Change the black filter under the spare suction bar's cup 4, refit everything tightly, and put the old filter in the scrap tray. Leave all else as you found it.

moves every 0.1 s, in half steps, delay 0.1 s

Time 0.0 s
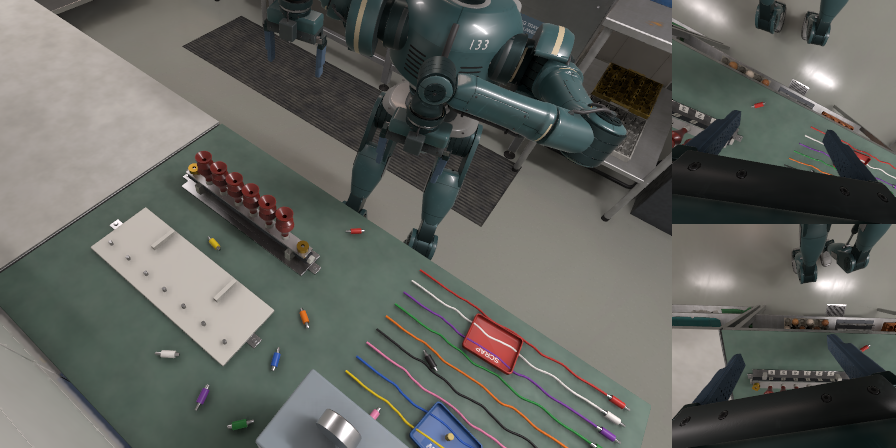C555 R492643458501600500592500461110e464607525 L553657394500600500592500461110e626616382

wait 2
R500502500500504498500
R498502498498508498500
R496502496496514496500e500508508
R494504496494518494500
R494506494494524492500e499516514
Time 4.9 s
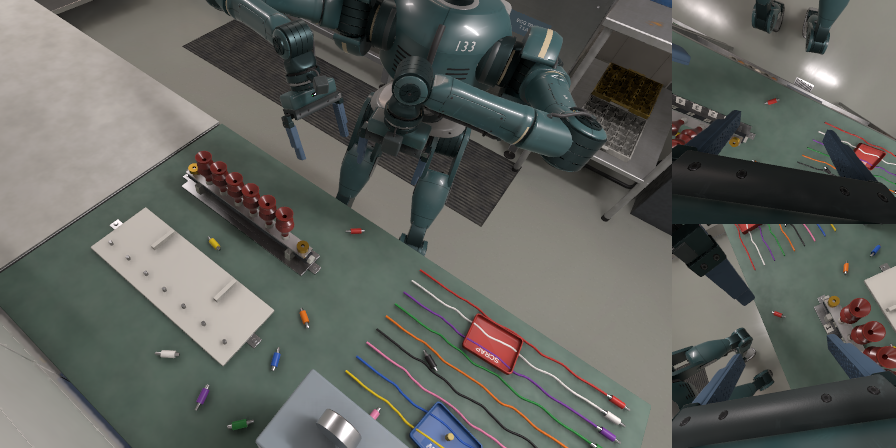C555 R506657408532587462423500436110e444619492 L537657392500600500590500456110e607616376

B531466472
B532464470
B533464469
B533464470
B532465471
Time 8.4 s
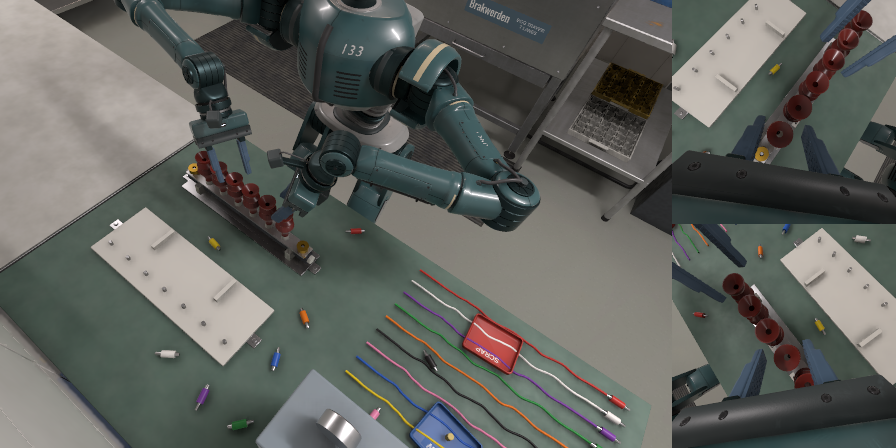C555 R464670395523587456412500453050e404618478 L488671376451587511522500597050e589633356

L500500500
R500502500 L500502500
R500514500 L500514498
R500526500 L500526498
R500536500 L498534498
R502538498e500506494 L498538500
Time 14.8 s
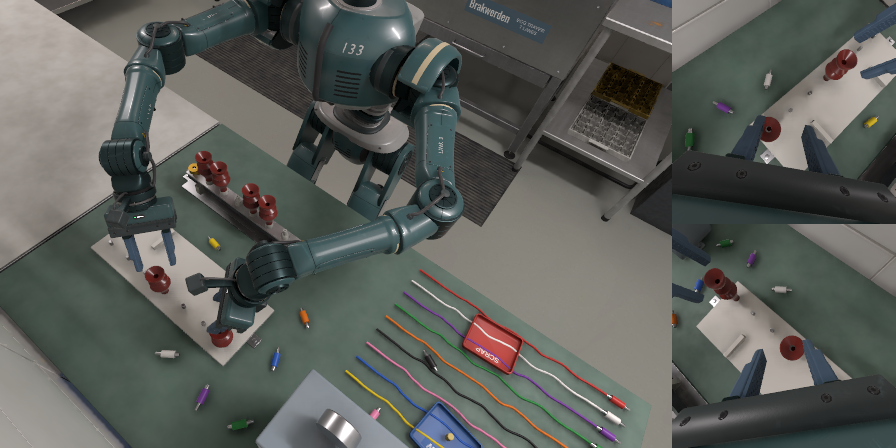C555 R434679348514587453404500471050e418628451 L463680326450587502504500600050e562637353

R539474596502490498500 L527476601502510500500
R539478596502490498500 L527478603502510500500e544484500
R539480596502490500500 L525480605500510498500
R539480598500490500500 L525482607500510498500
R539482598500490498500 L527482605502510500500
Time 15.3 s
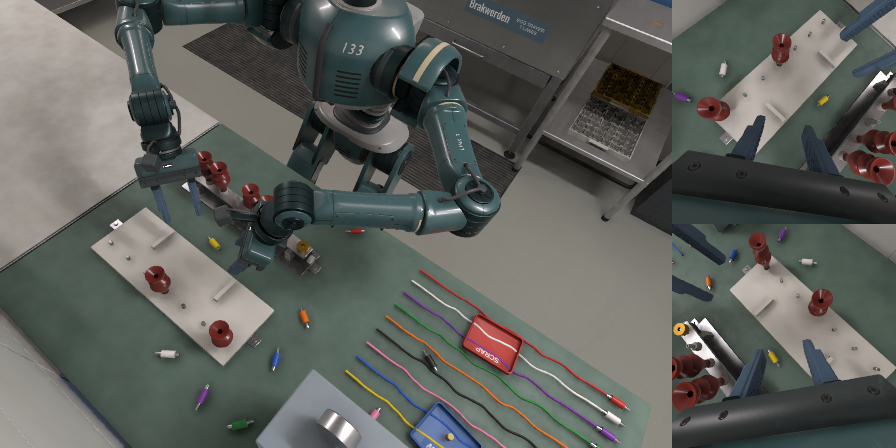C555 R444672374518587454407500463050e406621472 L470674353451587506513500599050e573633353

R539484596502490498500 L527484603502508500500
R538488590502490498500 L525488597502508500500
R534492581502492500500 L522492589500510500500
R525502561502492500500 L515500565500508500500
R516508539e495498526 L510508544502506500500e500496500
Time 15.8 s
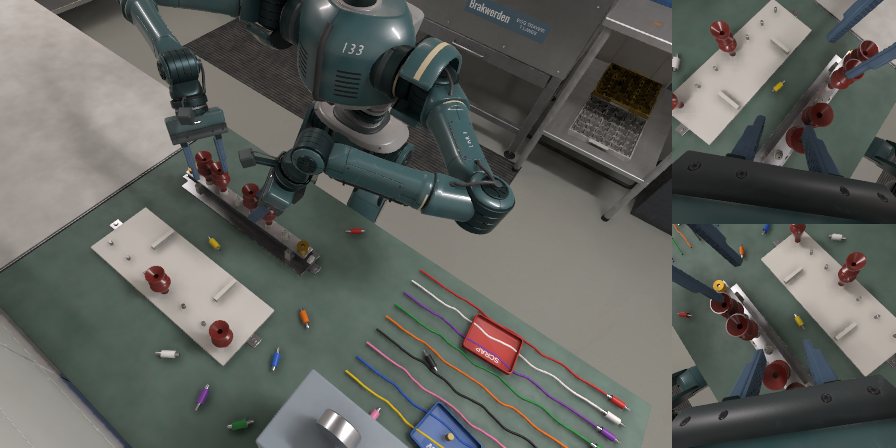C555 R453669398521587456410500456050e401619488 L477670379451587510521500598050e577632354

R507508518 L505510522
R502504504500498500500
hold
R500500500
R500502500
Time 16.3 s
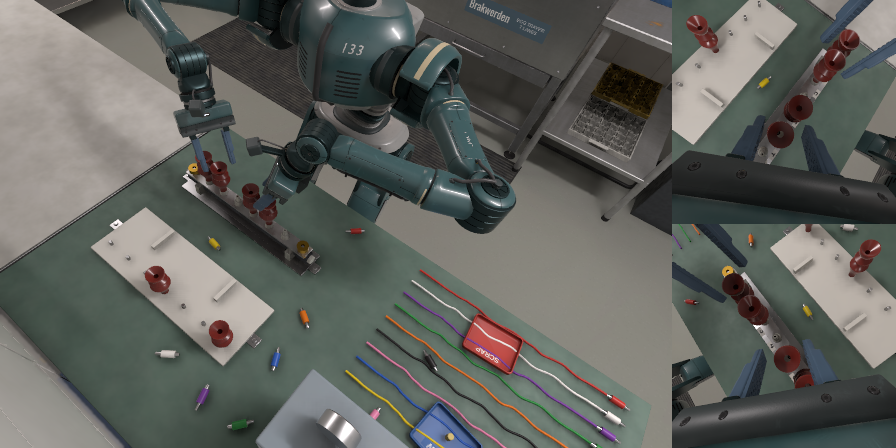C555 R454670401523587456411500454050e401619489 L478672383452587512522499597050e577631354

R500514500 L500512500
R500526500 L500526500
R500534500 L498536500
R500538500 L500538500
R500536500 L500536500
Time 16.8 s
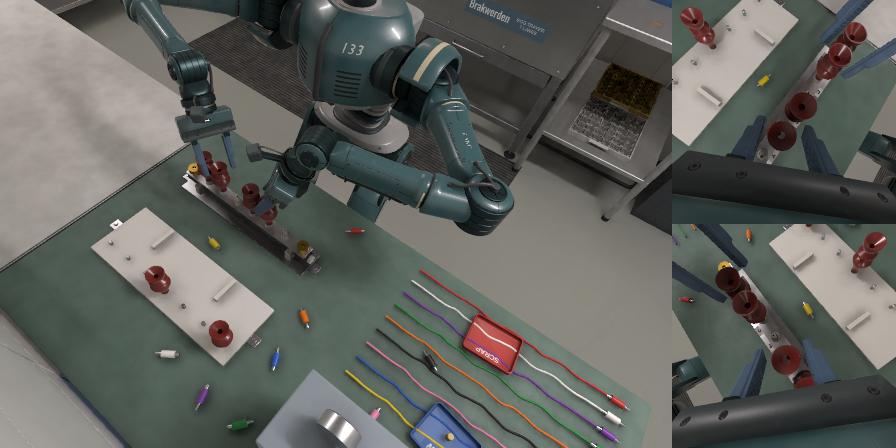C555 R454676401523587457411500454050e401623489 L478677383452587512522499597050e577635354

R500530500 L500528498
R500518500 L500516500
L500506500
hold
R500498500500500500460 L500500500500500500460
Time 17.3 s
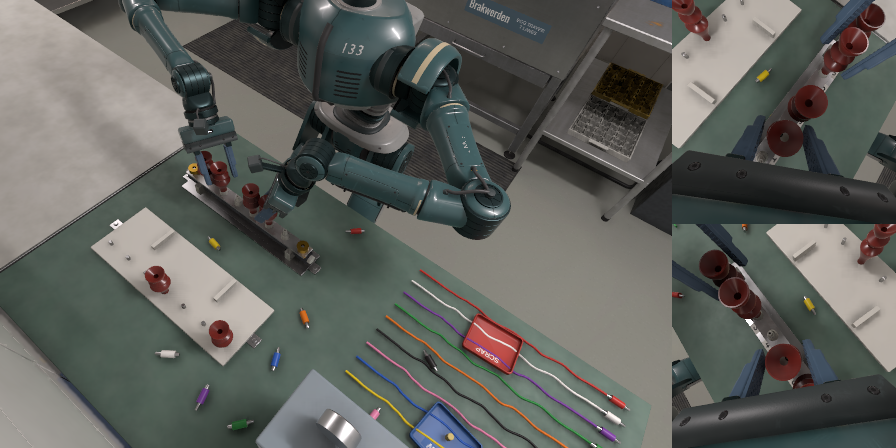C555 R454681401523587456411500454050e401625488 L478683383452587512522499597050e577637354

R500500500500500500460 L500500500500500500460
R500500500500500500460 L500500500500500500460
R500500500500500498463 L500500500500500500460
hold
R500500500500500500500
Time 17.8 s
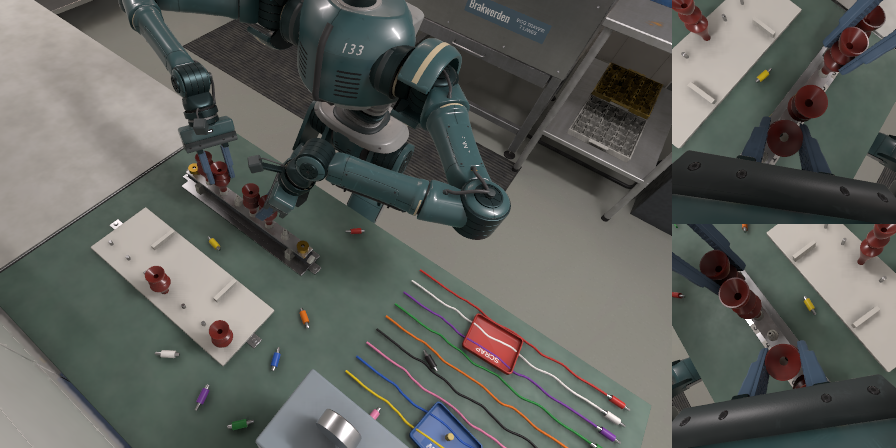C555 R454681401523587456411500454036e400625489 L478683383452587512522499597036e577637354

hold
hold
R500484500 L500482500
R500466500 L500464500
R500446500e502472506 L500444502
R498442500e504468504 L500446500
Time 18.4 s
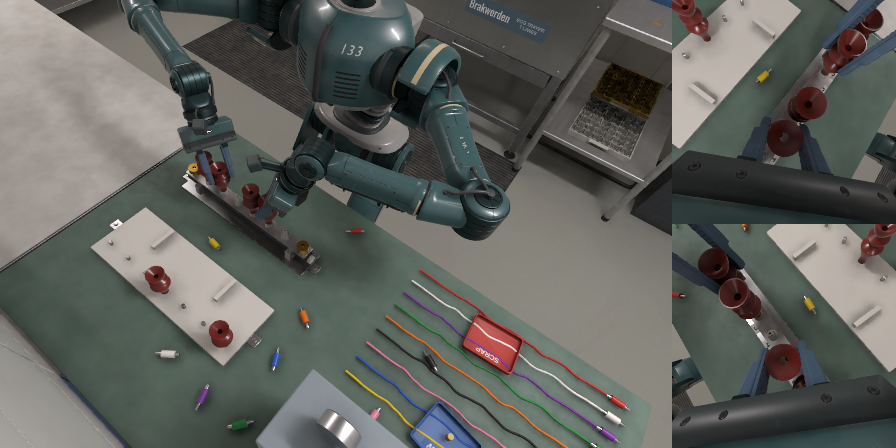C555 R454677401523587457411501454036e401622489 L478678383452587512522499597036e577634354

R489462486500502500500 L491462484500498500500
R481474471502506500500 L482472467500494500500
R468484451500508500500 L474486447500492500500
R455496434500508500500 L465496428500492500500e476494499
R446508422500508500500 L456508414500492500500
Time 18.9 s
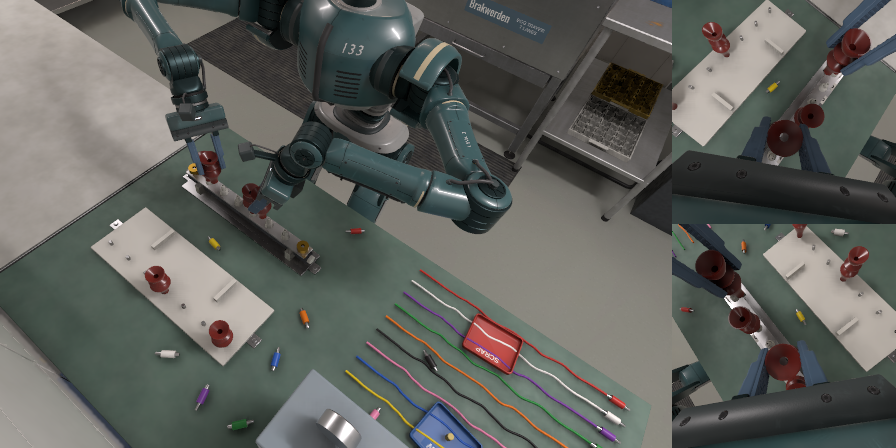C555 R449669394521587456410501457036e402619484 L474670375451587510518499598036e573631353

R442514417500510500500 L454512410500490500500
R442516417498510502500 L456518410498490500500
R442518417498510502500 L456518408498490500500
R442520417498510500500 L454522408498492500500
R444524419498510500500e529516435 L454524410498492502500
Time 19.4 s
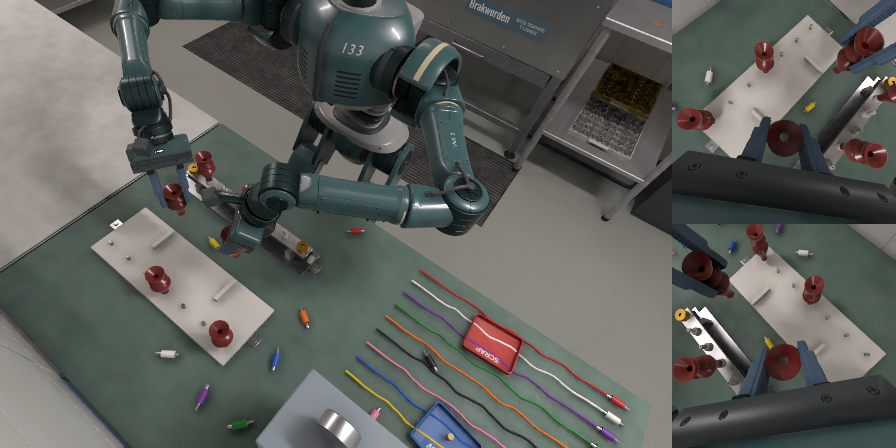C555 R434672371518587455406501465036e407624468 L461674350451587506510499600036e562634353

R444528419498510502500 L456528412500490502500
R446534422498510502500 L458534414500490500500
R453544436498508502500 L465544428498490500500
R466550452498508500500 L473552445498490500500
R481546473 L485548469
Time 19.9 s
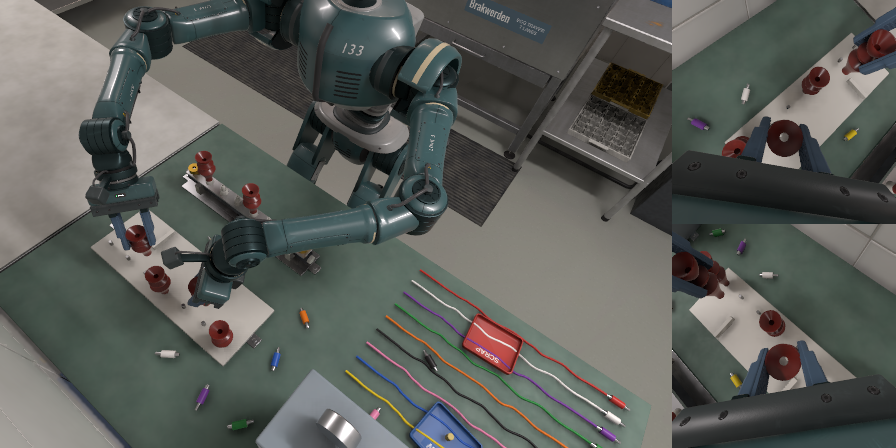C555 R421682352515587453404502472036e417632452 L450683329451587501502499600036e547639356

R494538490500504502500 L494540490
R498522500500502502500 L500522498
R500508500
L500500500
hold
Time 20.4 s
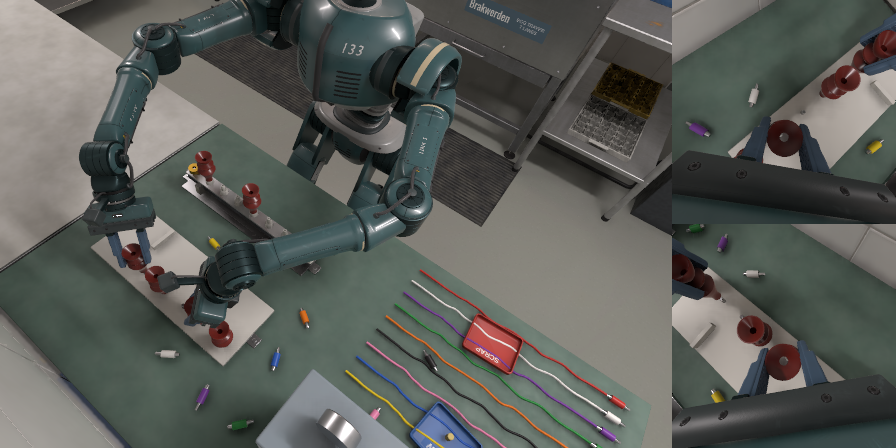C555 R419689349513587452403501475036e418635450 L449690326450587500500500600036e545641357

L500502500
R500506500 L500508500
R500514500 L500514500
R500518500 L498516500
R500518500 L500516500
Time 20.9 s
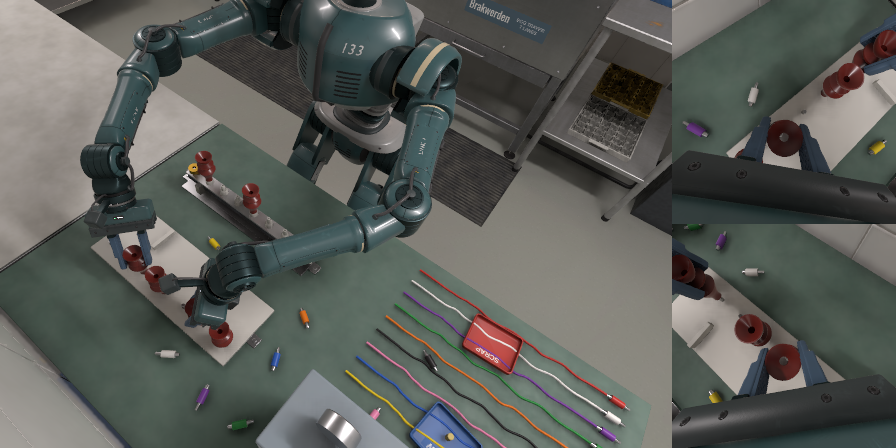C555 R419691349514587452403501475036e419636450 L449693326450587500500500600036e545642357

R500516500 L500518502
R500516500 L500516500
L500510500
hold
hold
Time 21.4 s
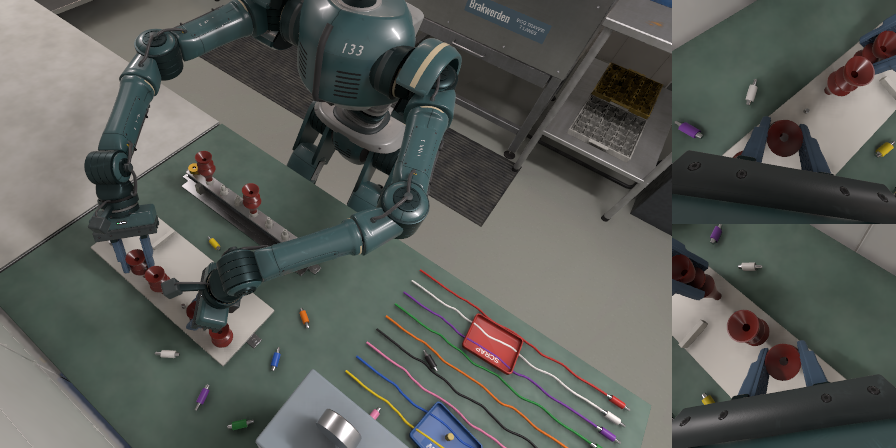C555 R419694349514587452403501475036e419638450 L449696326450587500500500600036e545644357

hold
hold
R500500500500498500514 L500500500500500502514
hold
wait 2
R500498500 L500496500
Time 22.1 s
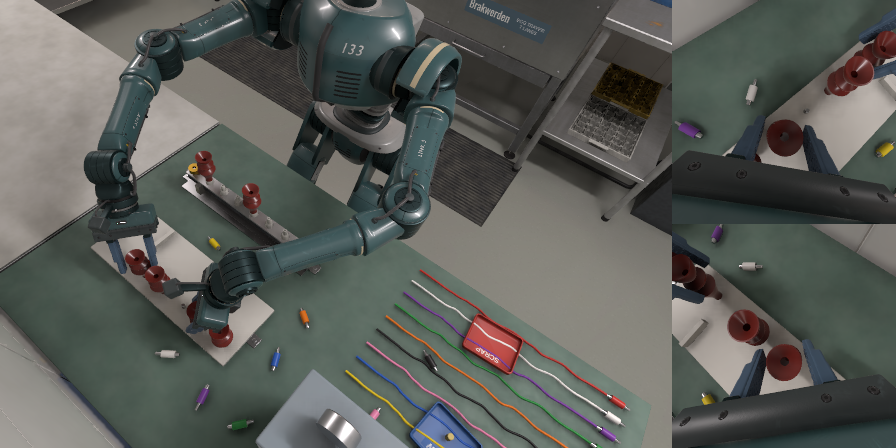C555 R419694349514587452403501474050e419638450 L449696326450586500500500600050e545644357

R500482500 L500480500
R500462500 L500460500
R500450502 L500450504
R502448506 L502448510500502500500
R511452526 L509452530500504500500
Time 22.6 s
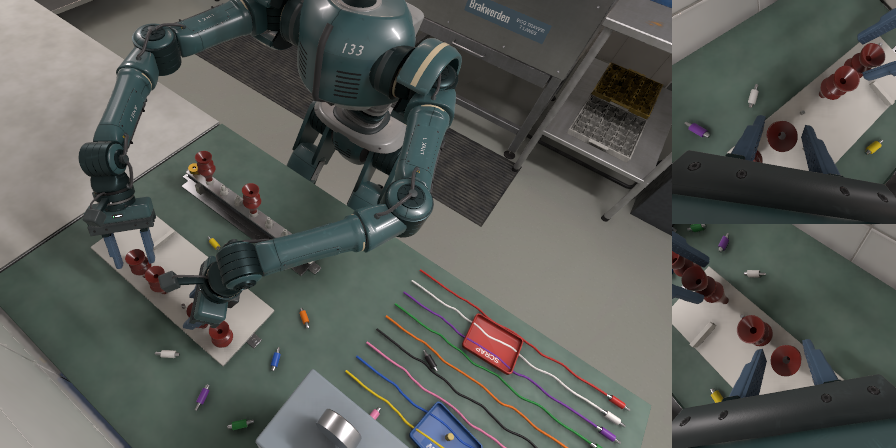C555 R419686349514587452403501474050e418633451 L449687327450586500500500600050e546639356

R520460547 L517458553500506498500
R529466571 L522464577500508498500e544476490
R538470584500500498500 L526470593500510500500
R540474592 L531476601500510500500
R540476594e468470580 L531478601502510500500
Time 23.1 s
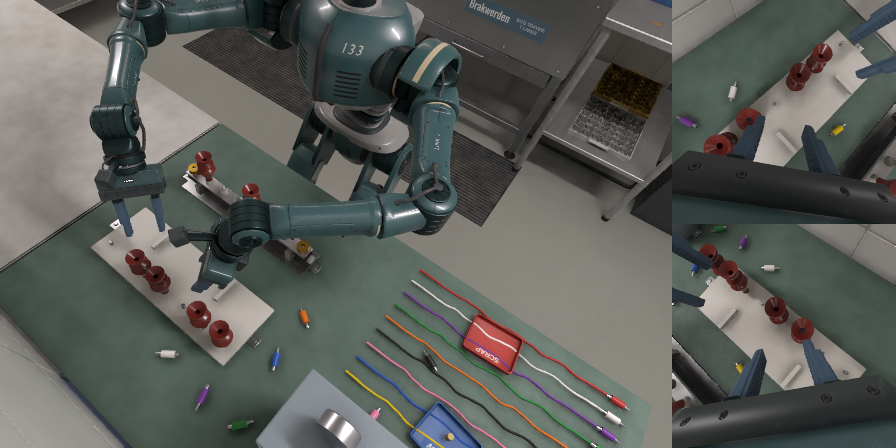C555 R426676366513587452403501474050e406625470 L454677345450587503507500600050e558634354

R540478594e474472579 L531480603502510498500
R542480594502498500500e479478575 L531482603502510498500
R542482594e483484573 L529482603500510500500
R540484594e487488573 L529484601500510500500
R538488588e491492568 L528488595502510500500
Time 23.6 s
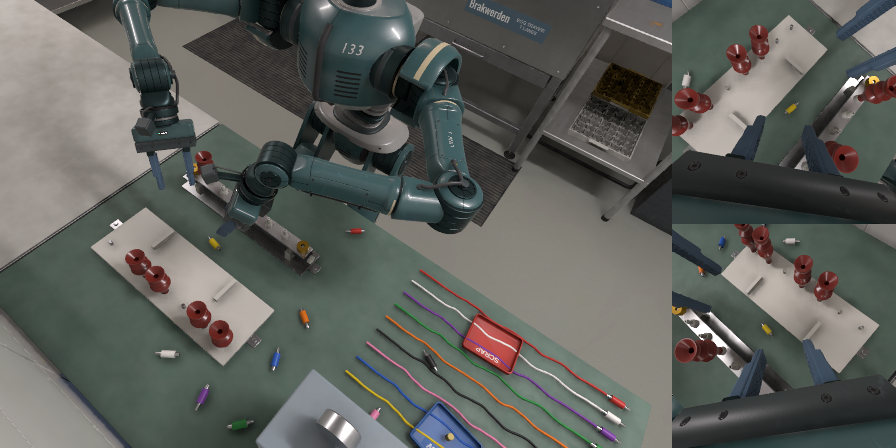C555 R437670392513587452403500474050e401619490 L463672373451587508516500599050e564631353

R534494579502498498500e495498558 L526492585502508500500
R527502559 L519500563502506500500
R518508537 L510508544500506500500
R507508518 L505510522
hold
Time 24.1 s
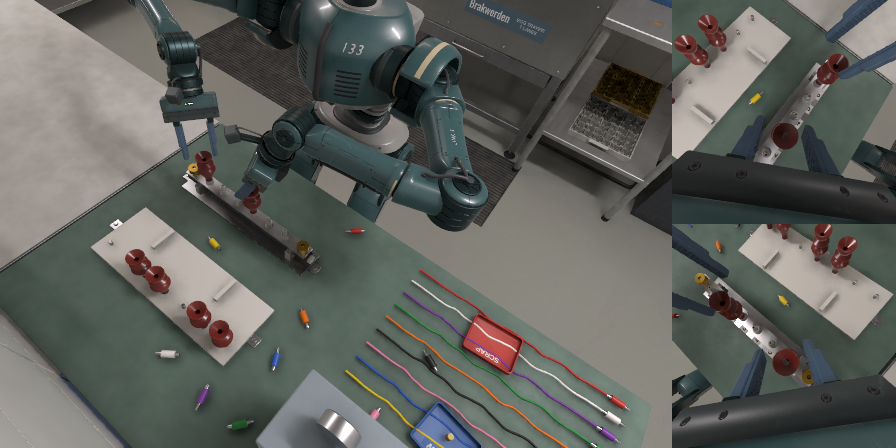C555 R444670408513587453404500473050e400619501 L468671391451587511522500598050e564630353

hold
hold
R500514500 L500514500
R500528500 L500528500
R500536500 L500536500
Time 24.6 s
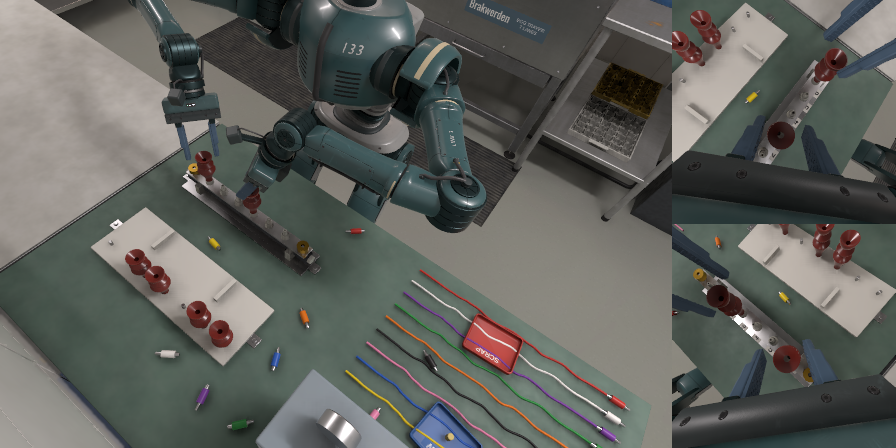C555 R444673409514587453404501473050e400621501 L469675391451587511522500597050e564632353

R500536500 L500536500
R500536500 L500534500
R500530500 L500530500
R500518500 L500518498
hold
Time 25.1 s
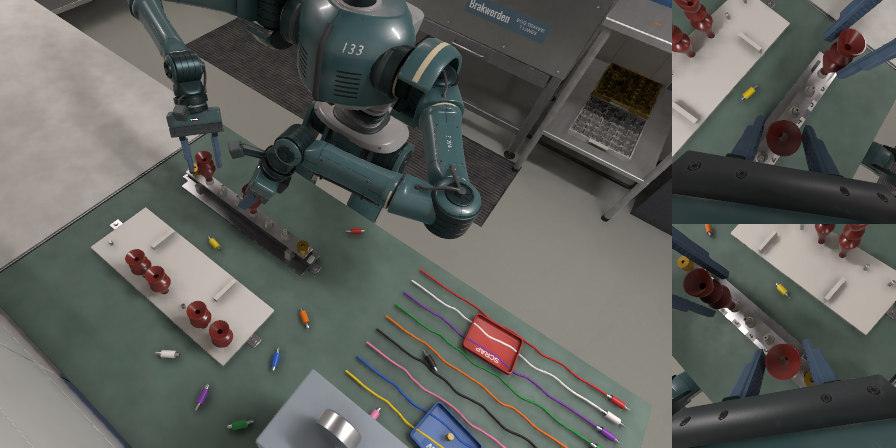C555 R444681408514587453404501473050e399624500 L469683391451587511522500597050e564636353

hold
R500498500500500500460 L500498502502500500460
R500500500500500500460 L500498500502500500460
R500500500500500500460 L500500500500500500460
R500500500500500500460 L500500500498500500463
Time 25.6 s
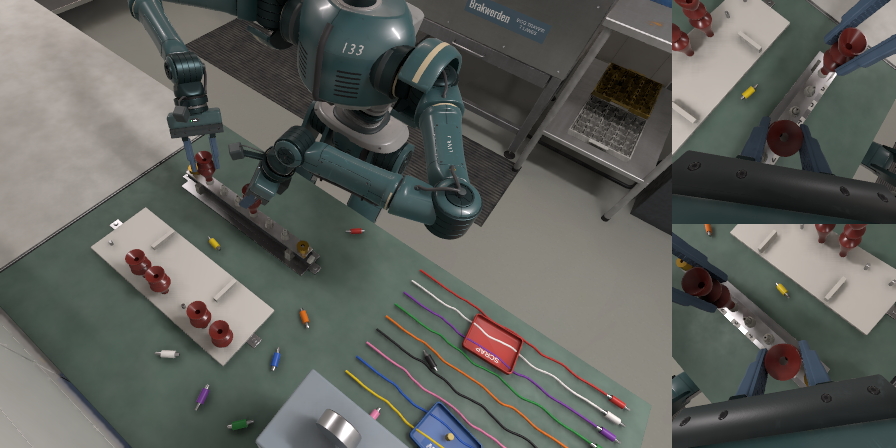C555 R444681408514587453404500473036e399624500 L469682391451587512522499597036e565636353

hold
hold
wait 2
R500482500 L500484500
R500466500e502480504 L500466500
R500446500e504472504 L500446500500500500500
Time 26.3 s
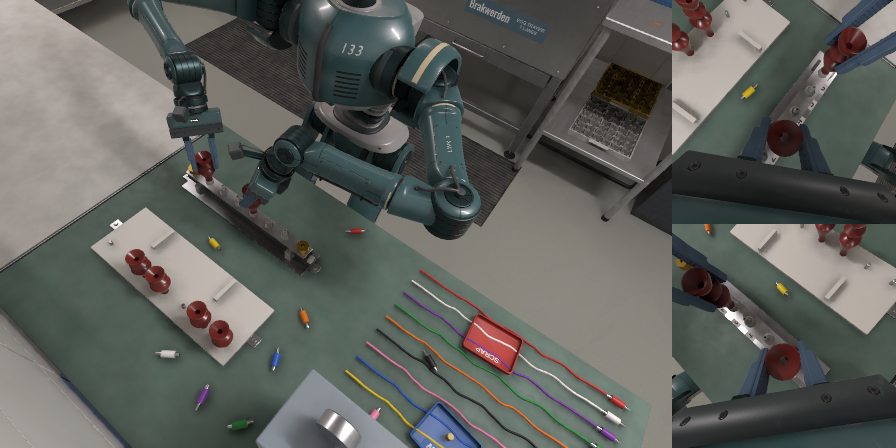C555 R443678408514587453404501473036e400623500 L468680391452587512522499597036e564635353

R500450498 L502442498
R489462486500502500500 L491462486500498500500
R479472473500506500500 L483474471500496500500
R466484454500508500500 L472484449500492500500e490490500
R453496436500508500500 L461494430500490500500e484496501
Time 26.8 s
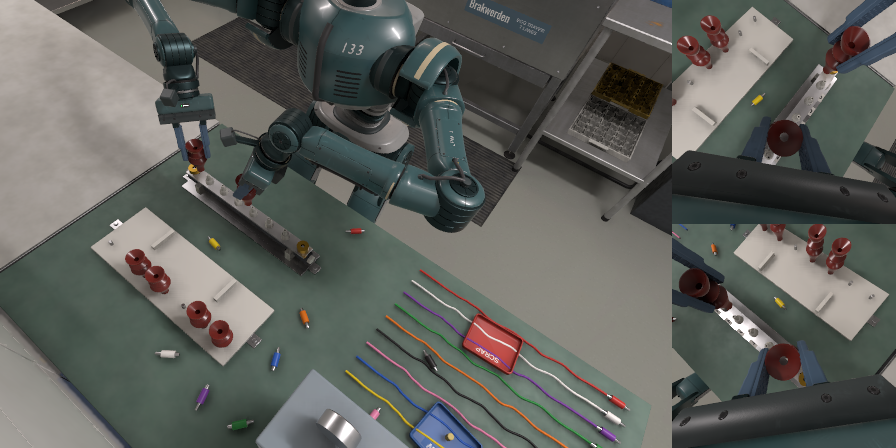C555 R439669403512587452403501477036e400618497 L465670385451587510519499598036e563630353

R442508425500508500500 L452506416500490500500e478504501
R440514421500510502500e501502470 L450514412500492500500e470508501
R438516421498510502500 L450516412498492500500
R438518419500510502500 L452518412498490502500
R438520419500508500500 L452522410498490502500
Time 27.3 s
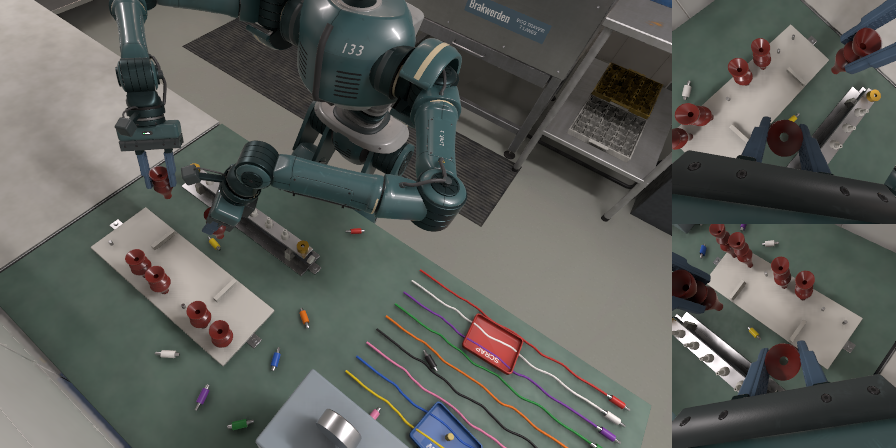C555 R424672382508587452401501485036e403620482 L452673361451587506511499599036e554632354

R440524421498508500500 L452524410498492500500
R440530423498510502500 L450528414500490500500
R442534425498510502500 L452534418500490502500
R453542438498510502500 L463544430498490502500
R464548454500508502500 L472550447498492502500
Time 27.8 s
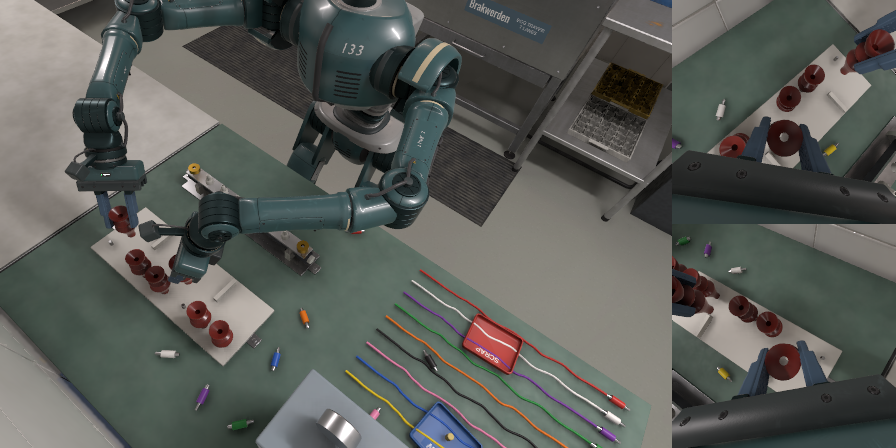C555 R409680361505587451400502493036e409628464 L439682339450587502502499600036e539637358

R479546475500506500500 L483548471498494500500
R494540490 L494540490
R500524500 L500522498
L500506500
L500500500
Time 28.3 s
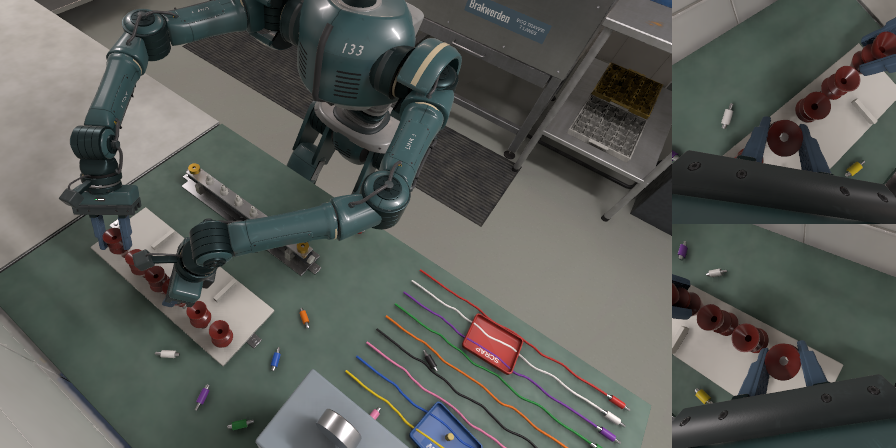C555 R407689358504587451400502496036e411633460 L437690335450587500500500600036e536641360

hold
L500502502
R500506500 L500508500
R500514500 L500514500
R500518500 L500518500
R500518500 L500518500
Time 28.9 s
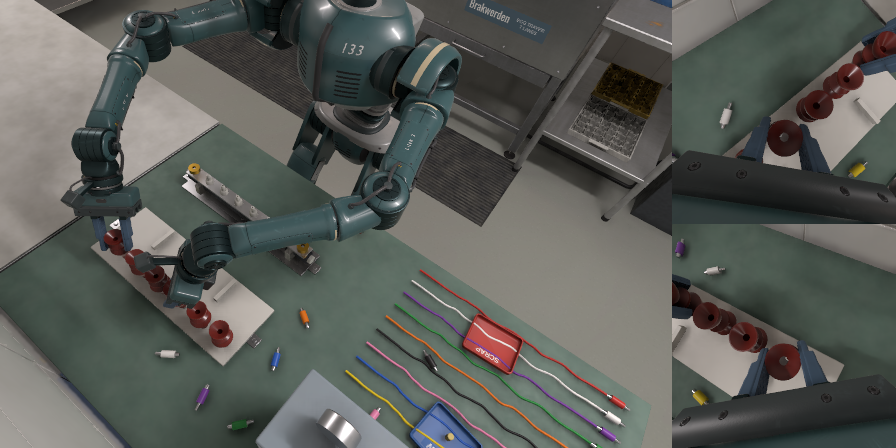C555 R406691358504587451400502496036e411634460 L437693335450587500500500600036e536642360

R500516500 L500516500
R500514500 L500514500
R500510500 L500510500
hold
hold
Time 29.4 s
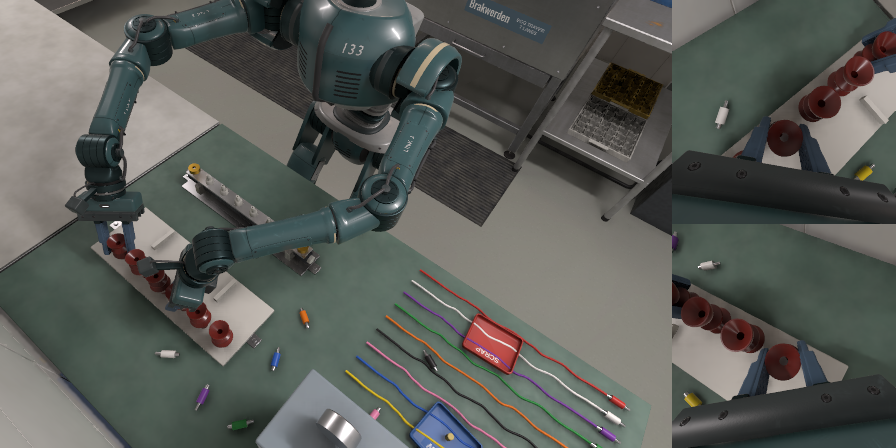C555 R407694358504587451400502496036e411636460 L437696335450587500500500600036e535643360

hold
R500500500500500500514 L500500500502500500514
hold
hold
hold
R500490500 L500490500
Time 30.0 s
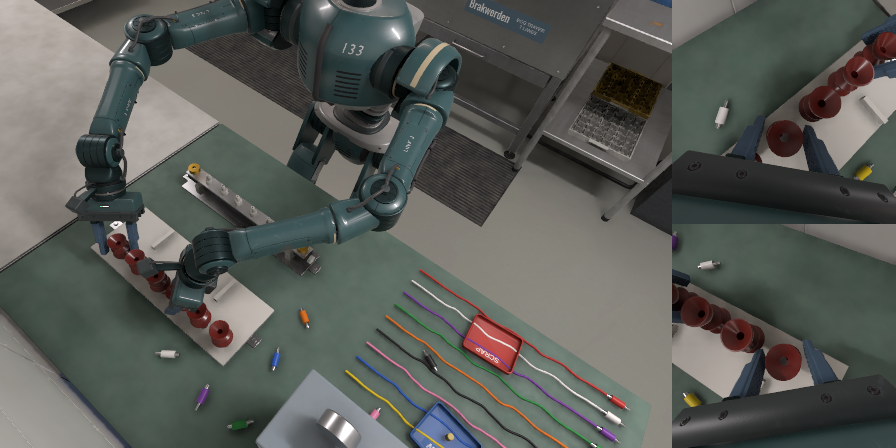C555 R407694358504587451400502496050e411636460 L437696335450587501500499600050e535644360

R500476500 L500470500
R500460500 L500454500498502500500
R500452500 L502450502496506500500
R500456504502508496490 L508458504490518496490
R505470512505522488500 L518470509482534493500
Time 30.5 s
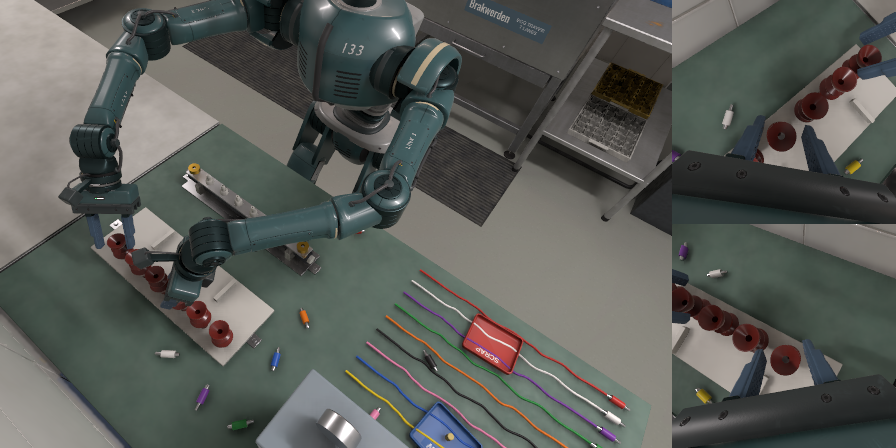C555 R407686358504587451400502496049e411631460 L437687336450587501504501600050e536638359

R511480526511538481500e496468510 L537482518473550489500
R520486543515550475500 L553488526467566486500
R527488559517560471500 L568492533463578484500
R529494571519568469500 L574496539465584482500
R534500579519574471500 L578500540467586482500e555480485
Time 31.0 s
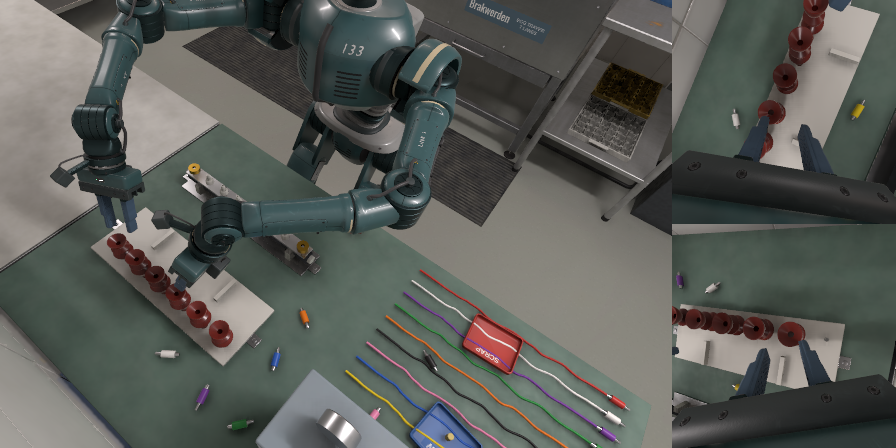C555 R411681369503592461410520540040e408623467 L450682342461592500558524577040e547634355

R536502580521576473500 L582504542469588483500
R538504582521578475500 L584506542473588483500
R540506584521578477500 L584506542477588481500
R538506584519578481500 L582506544479590481500
R538506584519580483500 L582506544481592481500
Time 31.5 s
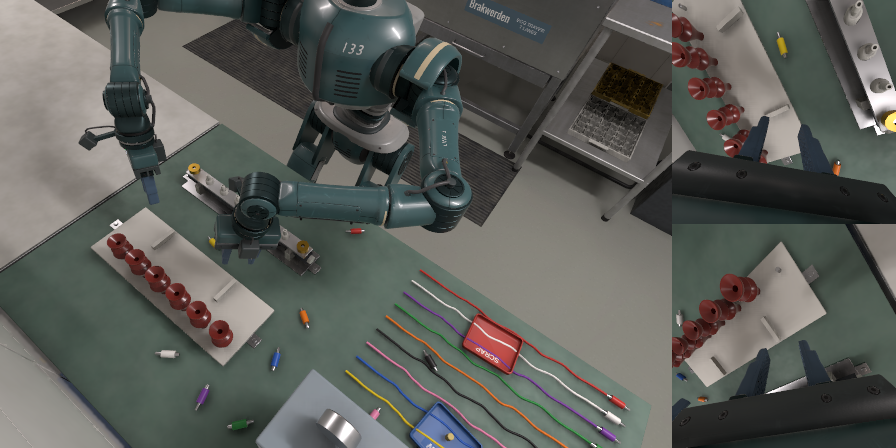C555 R421682392501597477465522591040e404616478 L473683353477597500597523502040e563631353

R538506582519580485500 L582506542485592481500
R536508580520580489500e499478526 L582508540487592483500
R534512575520576491500e501478520 L576512539491588482500e538492502
R529514565518570495500 L568514533495582482500
R522516549514558497500 L549516526497570486500
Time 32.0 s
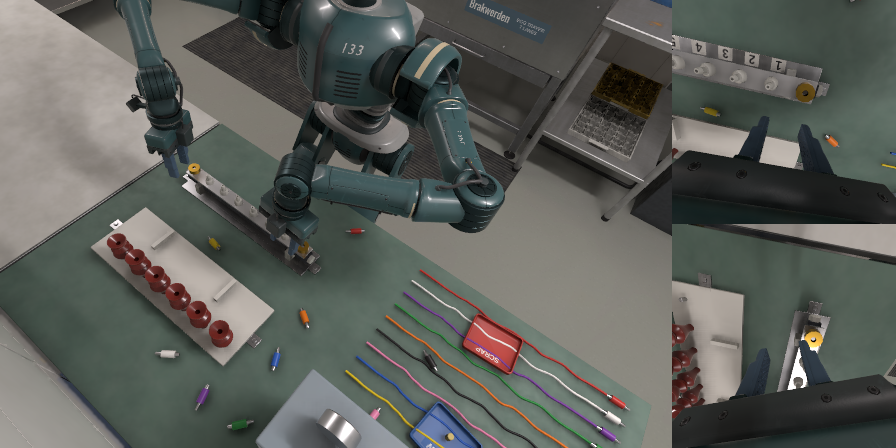C555 R430684413500600494537506593040e404611485 L495685364493600500567505426040e574630354

R513516529510542500500 L533520516500552490500
R507512514506526500500 L516514507500532492500
R502506506 L506506502
R500502502
L500500500500500500500
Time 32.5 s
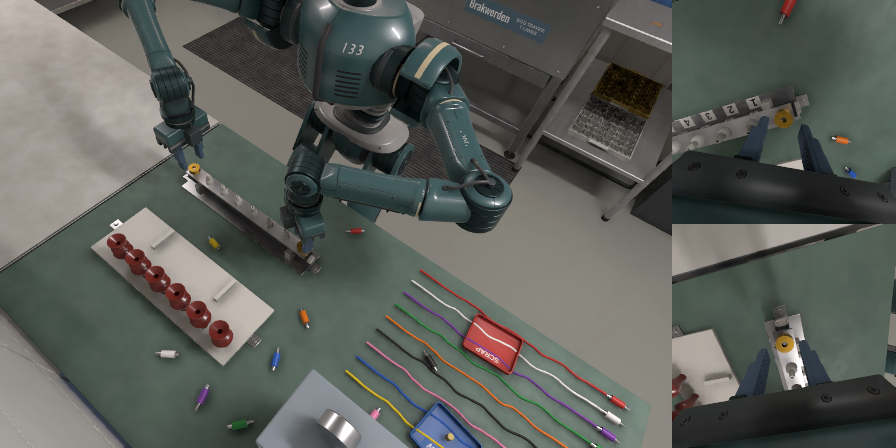C555 R433687419499600501561500579040e404611485 L501688367501600500538500407040e575631354

hold
hold
R500514500 L500514502
R502528500500500498500 L500528502
R502534500 L500534502
R500530500 L498530500
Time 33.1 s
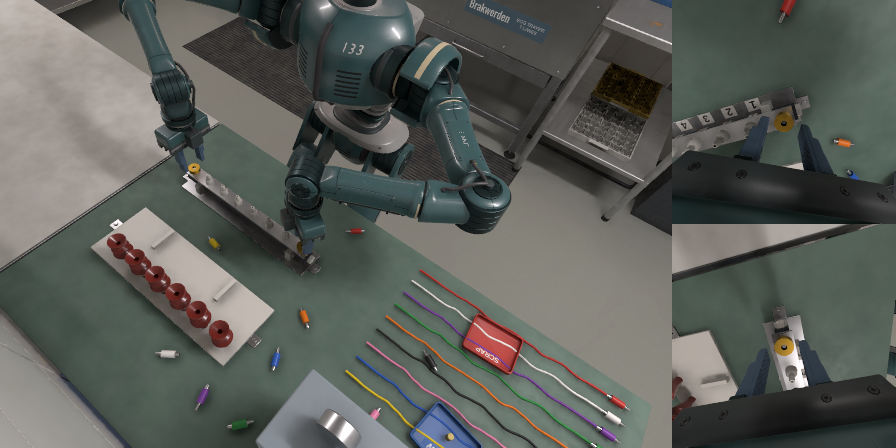C555 R433691419500600501561499579040e403613484 L501692367501600500538500407040e575633354

R500518500 L500518500
hold
R500500500
R500500500500500500460 L500500500500500500460
hold
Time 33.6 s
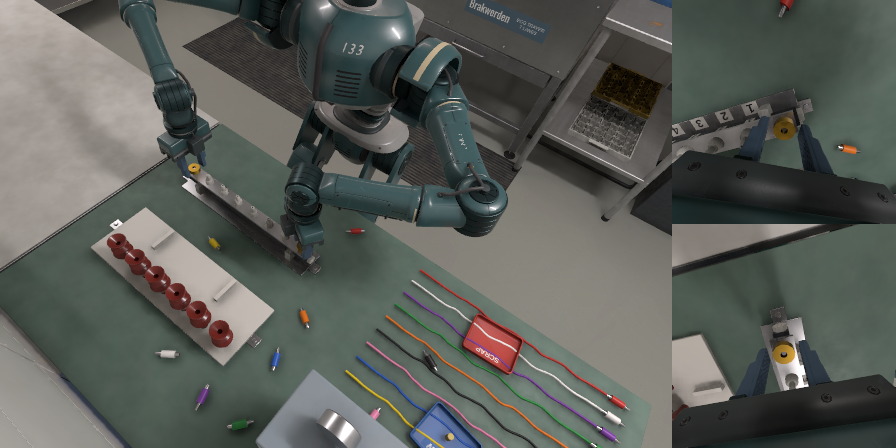C555 R433694419500600501561499579040e403615484 L501696367501600500538500407038e575634354

hold
hold
hold
hold
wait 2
R500500500500464500500 L500500500500464500500
